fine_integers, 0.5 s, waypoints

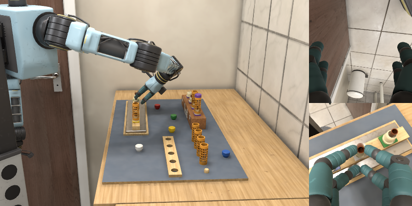R 489 -164 974, -23 64 -74, 94 35 0, 7, tips 19 -11 131, 19 12 131, -19 7 128, -19 -8 128. L 73 338 585, -11 29 -95, -68 -72 -14, 112, tips 19 66 131, 19 -66 131, -19 -66 131, -19 66 131. Base. Camera -516 -1171 1463, 69 64 -34, 68 -74 0
48873,-16447,97415,-14148,-20309,-5521,725,1853,-1102,13063,1857,1242,13070,-1857,702,12828,-1857,-769,12827,7274,33762,58521,-26972,10373,3129,11170,1859,6610,13104,1857,-6610,13103,-1857,-6609,13103,-1857,6612,13102,0,0,0

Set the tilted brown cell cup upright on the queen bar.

48846,-16337,99049,-15753,-22472,-3668,0,1853,-591,12884,1857,505,12736,-1857,570,12800,-1857,-723,12791,7265,33770,58516,-26977,10375,3124,11170,1859,6611,13104,1857,-6610,13103,-1857,-6609,13103,-1857,6614,13101,-2,1,-2
